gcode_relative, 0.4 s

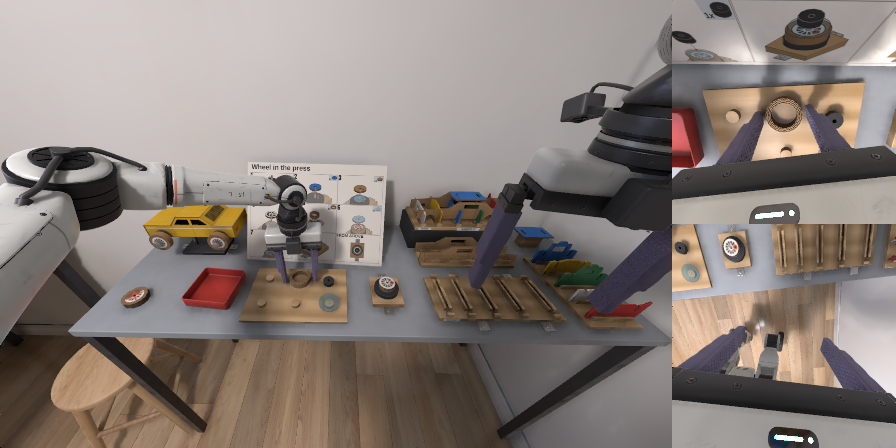R 404 -173 271, 0 0 -100, 0 -100 0, 128. L 539 234 26, 0 0 -100, 34 -94 0, 72. Base. Camera 155 23 500, 79 22 -57, 27 -96 0

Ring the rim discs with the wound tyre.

T2 G91 G1 X-0.2 Y0.0 Z0.6 A0.0 B0.0 C0.0 S47.5
